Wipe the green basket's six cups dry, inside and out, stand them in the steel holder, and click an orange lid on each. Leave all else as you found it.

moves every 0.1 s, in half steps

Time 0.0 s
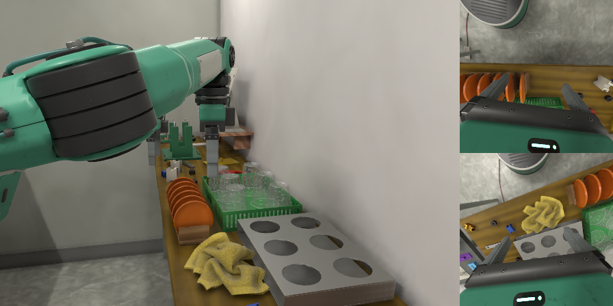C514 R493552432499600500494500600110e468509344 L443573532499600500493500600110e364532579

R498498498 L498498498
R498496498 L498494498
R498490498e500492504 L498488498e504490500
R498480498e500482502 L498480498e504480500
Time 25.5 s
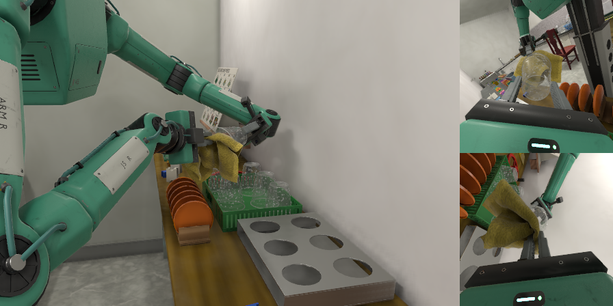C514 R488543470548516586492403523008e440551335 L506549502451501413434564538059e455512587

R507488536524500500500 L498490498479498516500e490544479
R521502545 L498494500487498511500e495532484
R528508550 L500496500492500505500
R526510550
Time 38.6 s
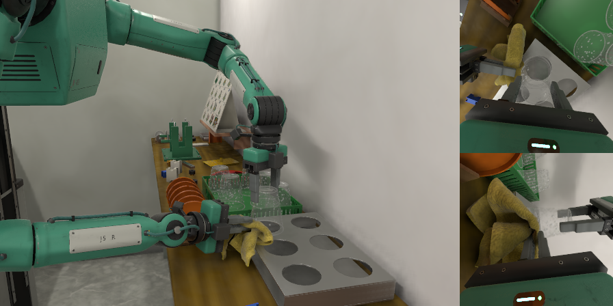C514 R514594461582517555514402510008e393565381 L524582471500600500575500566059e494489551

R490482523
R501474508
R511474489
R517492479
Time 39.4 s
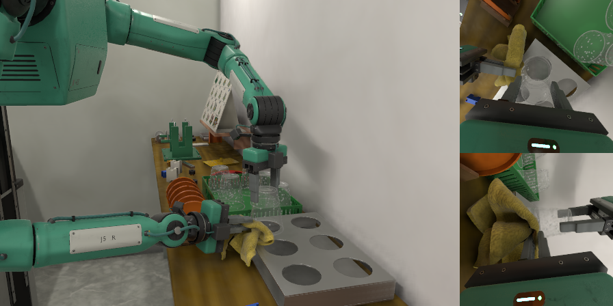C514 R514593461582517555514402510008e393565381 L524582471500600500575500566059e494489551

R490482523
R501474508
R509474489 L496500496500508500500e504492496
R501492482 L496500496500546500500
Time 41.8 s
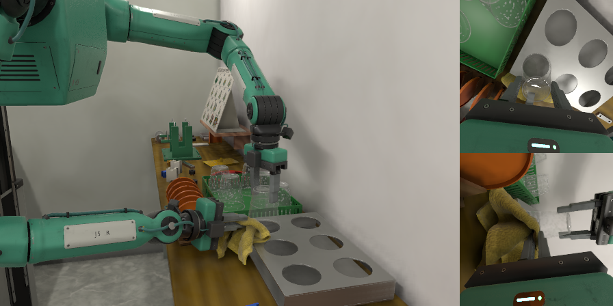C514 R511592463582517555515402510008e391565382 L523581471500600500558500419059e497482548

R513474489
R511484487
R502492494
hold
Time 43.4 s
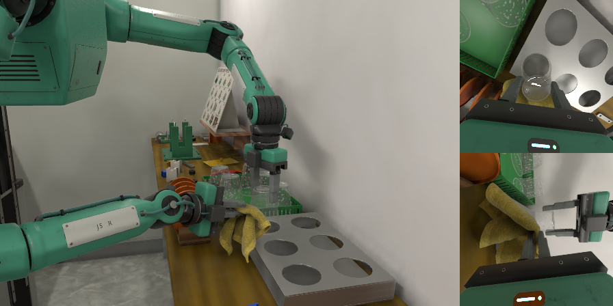C514 R509581457575525561518403518008e400564362 L523581471499600500558500419059e497482548

R472456468477476514500 L498488498
R478472478475476514500 L500476500
R485482483473476512500 L500470502
R489486487471476512500 L498470502500494500500
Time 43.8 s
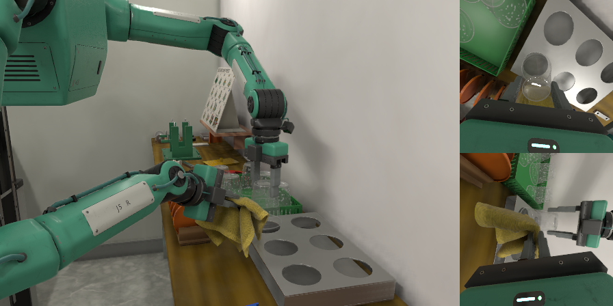C514 R504576452561544566522411539008e424554336 L524577471500600500559500419059e497480549

R491490487471478512500 L496482500500456500500e500490502
R491490485471478510500 L496494500500416500500e498500504
R491490485471478510500 L498498500500400500500
R491490485471478512500 L498498502500396500500
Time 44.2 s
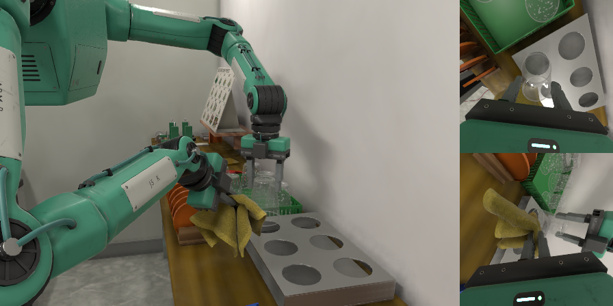C514 R503574448546563563521423561008e445544327 L523575471500600500595501469059e497480550

R493490484471478512500 L498498502500396500500e496514504
R491490485471478512500 L498498502500404500500
R491492485471478512500 L496490500498438502500
R491498487471478510500 L496480500496478504500
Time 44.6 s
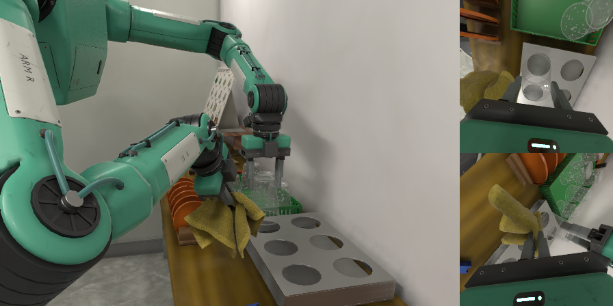C514 R501573444530579554516440579008e460535326 L523574471498600499597502525059e496482551

R493506486471478510500 L494468504493494509500
R493512488471480510500 L491460511489494513500e490484527
R491518491469480510500 L487462519487492517500
R491524491469480510500 L486468525485492519500
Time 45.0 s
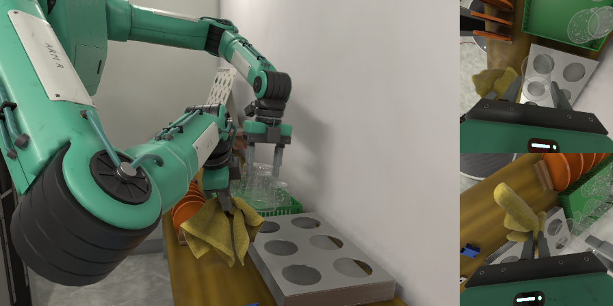C514 R500576442517590541507457590008e470531330 L522567473490599492595512529059e493479557

R493534490469482508500 L484476531483492519500
R493540492467482508500 L482482533485492519500
R496544494467482508500 L482486533485492519500
R495548492469484508500 L482486533485492519500
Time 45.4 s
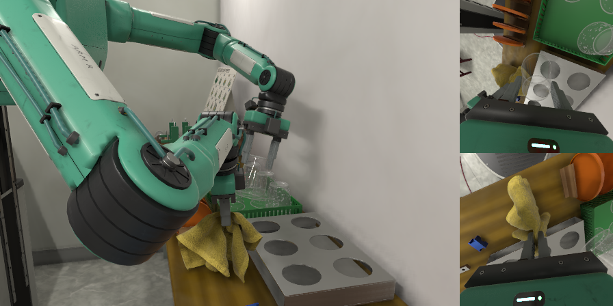C514 R499586439505598517495483598008e478532338 L518563481475594478589532533059e487481567

R495556492469484508500e532506550 L482486533485492521500
R495560492472484506500e526508548 L482486533485492521500
R496564496482490503500e511514535 L484484533485490519500
R496564498492496501500 L484484533485490519500
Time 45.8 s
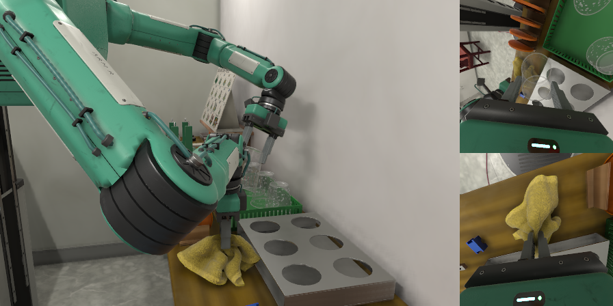C514 R499598438500600502487498599008e482534347 L516560487464587467582546534059e480484575

R498548498 L482484531485492519500
R498530498498500498537 L484484531485492519500
R500514498 L486484533485492519500e476510522
R500504498500500500500 L484484531485492519500e476506522
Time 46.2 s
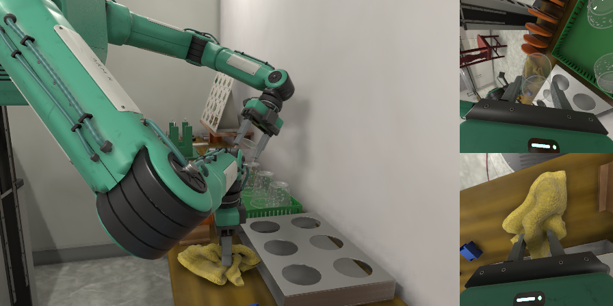C514 R499606438500600500487500599045e481536349 L512556496453575453570564532059e474487582

L486484529485490519500e477508520
R498496500 L486484527485492519500
R498480500 L486484525485492519500
R498460500 L485486521485492521500
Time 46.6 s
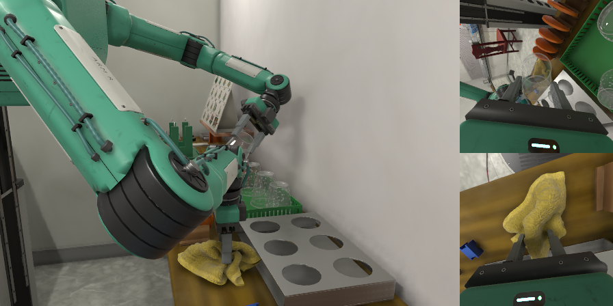C514 R499603438500600500487500599045e481536349 L510553502447562442557577529059e468489586

R496438506508506497500 L487488517485492521500
R495424516518512495500 L489488515485492519500
R492432523525516492500e492490475 L491488511485492519500
R490448525527518490500 L490490507485490519500
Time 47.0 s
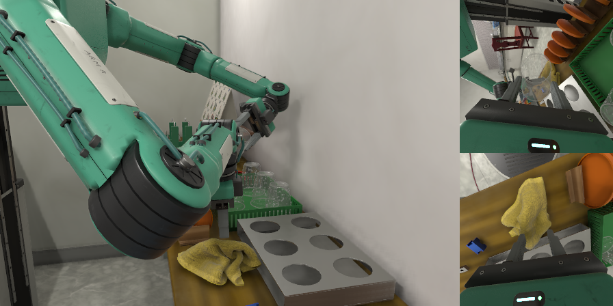C514 R498589442506599514496486599045e480534344 L508550505443546432543587522059e465493588

R492456527529520490500 L492492503485490519500
R492458527529520490500 L492494499485492519500
R492456527529518490500 L494494496485492519500
R492456527531518490503 L494494494485492519500
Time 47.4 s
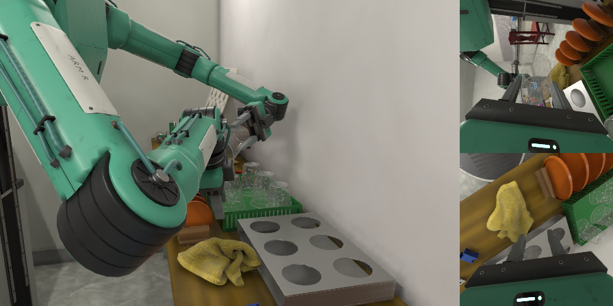C514 R496579449517592534508464593045e475536340 L507549505442529424528595514059e463497588

R492456527531518490500 L493494490485492519500e487538493
R492456527531516490506 L495494490485490519500e485546491
R492456527533514488500 L495494490485490519500e485548489
R492456527533512488508 L497496492485492519500e483548487
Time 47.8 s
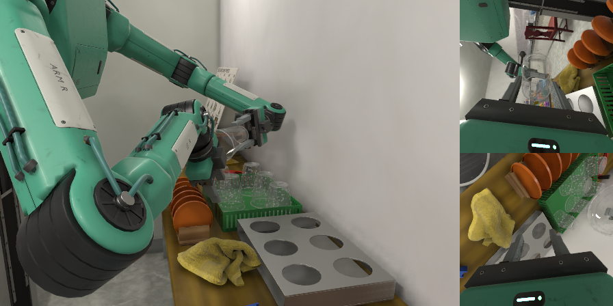C514 R495570455529580553515442580061e467539336 L506548503445511417513599505059e459506587

R490458527533510488500 L495496492485492519500e483546487
R490458525535508487510 L497494492485490519500e481544487
R490458525535506485500 L495494492487492517500e481544487
R490460525533504484511 L495496492487494515500e483538487
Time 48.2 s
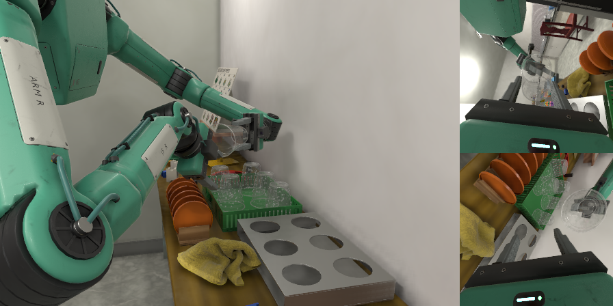C514 R493561461540560569512422561081e457544334 L506548502449495414499600495059e455516585

R490460527535502483500 L498496494491494513500e487532487
R492460525535500485512 L498498496495496508500
R490462523533500486500
R490460523533500484511
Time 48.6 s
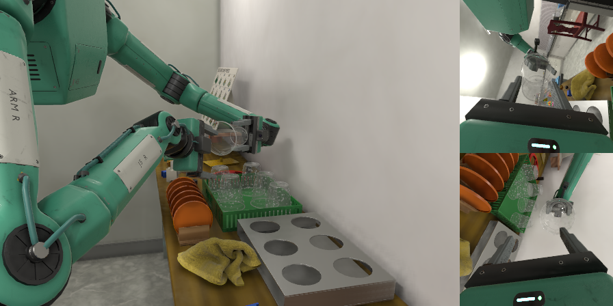C514 R491552467546536582502408539104e446548334 L506548502452489413494599491059e452520583

R490460523535500483500
R489462521533500486505
R491472515525500488500
R493482509516502493500
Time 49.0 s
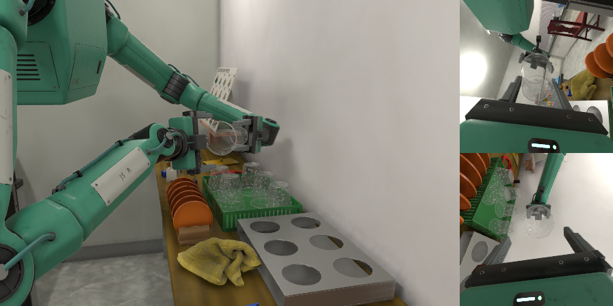C514 R490545472548513587493402518110e434554338 L506548502452489413494599491059e452520583

R496490502508502497500 L500498498
Re506500500
hold
hold
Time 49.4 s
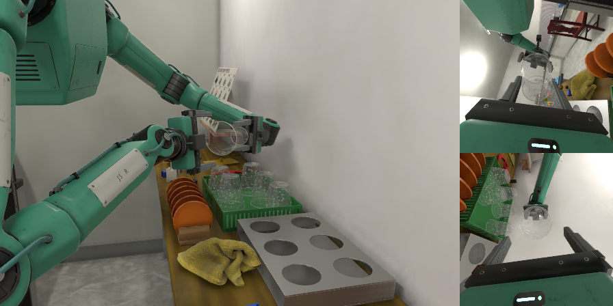C514 R490544472549511587493402516110e432555339 L506548502452489413494599491059e452520583

hold
hold
L496498498
hold
hold
L498498498
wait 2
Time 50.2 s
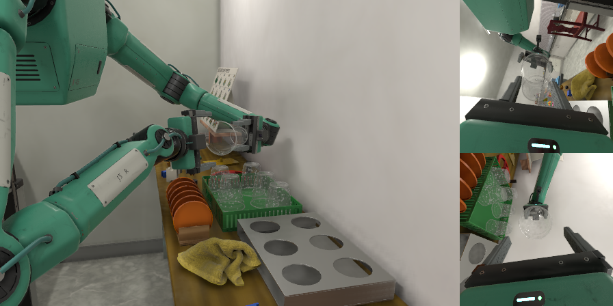C514 R490544472549511587493402516110e432555339 L506548502452489413494599491059e452520583

R503500512
R510502527
R517506543
R522508553498502500497
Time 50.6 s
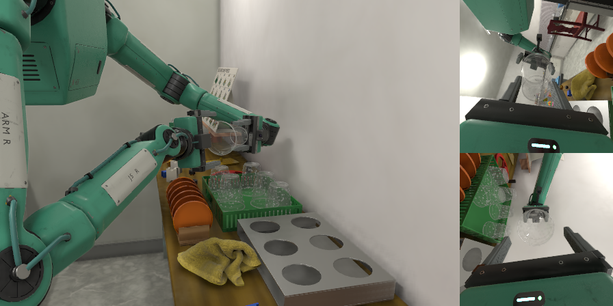C514 R492545478549510587492402516110e435557345 L506548502452489413494599491059e452520583

R521506547
R517502535500500500497
R510500521
R505500510
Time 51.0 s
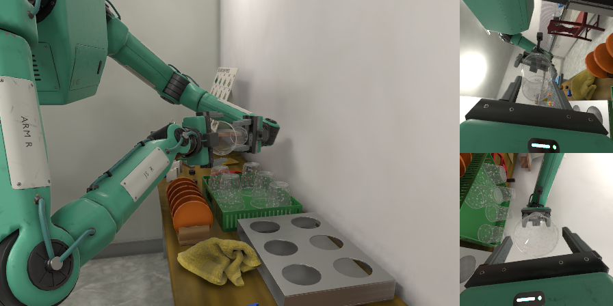C514 R497546487549511586493402517104e439560354 L506548502452489413494599491059e452520583

R502500504
hold
R498498498
R498498496500500500497
